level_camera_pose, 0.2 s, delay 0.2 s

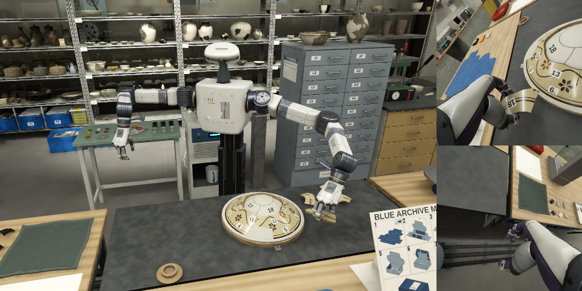R -458 636 1376, 11 94 33, -31 35 -89, 49, tips 15 15 124, 24 79 125, 6 79 125, -10 40 66, -22 39 59. L 400 732 993, 1 100 7, 70 -6 72, 43, tips 15 -17 124, 23 -73 125, 6 -76 125, -10 -40 58, -21 -41 52. Base. Camera 849, -1 40 92, 100 2 0
R385659594511594533469535411049t500500500i500500500m500500500r500500500l500500500 L600683498501600507570494572043t500500500i500500500m500500500r500500500l500500500 B500500500

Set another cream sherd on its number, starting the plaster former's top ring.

Rr500500499 L578679492501597525518475595028t501489498i499505499m500506498r500499499l500499499
